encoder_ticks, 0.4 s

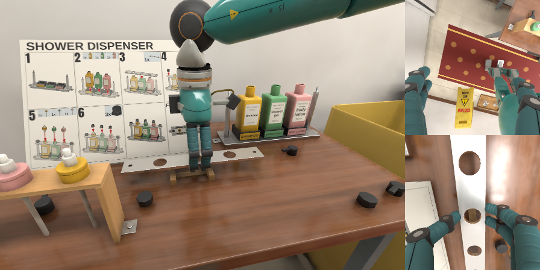R joints 80 52 -79 93 -96 76 74, 486 -177 47, 1 0 -100, -96 27 -1, 35, tips 0 -26 145, 12 26 147, -12 26 147. L joints 65 93 -21 111 -69 115 -47, 344 380 352, 0 0 -100, 0 -100 0, 126, tips 0 75 145, 12 -74 147, -12 -74 147. Torso joints 480. Base. Head -27 27. Camera 190 -41 264, 79 -40 -45, -45 -89 0
2961,2645,1149,3107,952,2917,2886,35,0,-26,145,12,26,147,-12,26,147,2785,3108,1808,3312,1268,3362,1512,126,0,75,145,12,-74,147,-12,-74,147,480,0,0,2048,1741,2356

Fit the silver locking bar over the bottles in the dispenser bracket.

2961,2817,1189,3201,1012,2947,2808,21,0,-15,142,12,16,144,-12,16,144,2784,3107,1807,3312,1267,3361,1512,126,0,75,145,12,-74,147,-12,-74,147,480,0,0,2048,1741,2356
